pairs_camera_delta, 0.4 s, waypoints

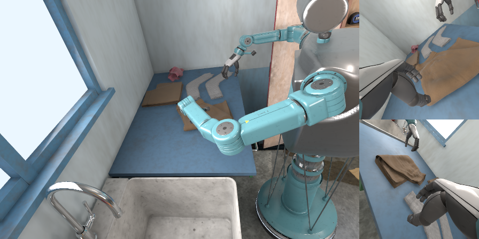R 327 -279 1350, 13 79 60, -94 29 -18, 48, tips 15 15 124, 21 78 125, 4 78 125. L 55 -16 1126, 14 64 76, 21 73 -65, 49, tips 15 -15 125, 21 -79 125, 4 -80 126. Base. Camera 1634, -17 -78 -61

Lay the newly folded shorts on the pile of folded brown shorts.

R: position x=-8 y=+20 z=-22 rotation rx=+1.4 ry=+4.3 rz=+4.5 grip=+4 thumb thumb_x=+0 thumb_y=-2 thumb_z=+0 index index_x=+0 index_y=+2 index_z=+0 middle middle_x=+0 middle_y=+2 middle_z=+0 | L: position x=+0 y=+0 z=+0 grip=+1 thumb thumb_x=+0 thumb_y=+0 thumb_z=+0 index index_x=+0 index_y=+0 index_z=+0 middle middle_x=+0 middle_y=+0 middle_z=+0 | base forward=+0 left=+0 turn_left=+0.0
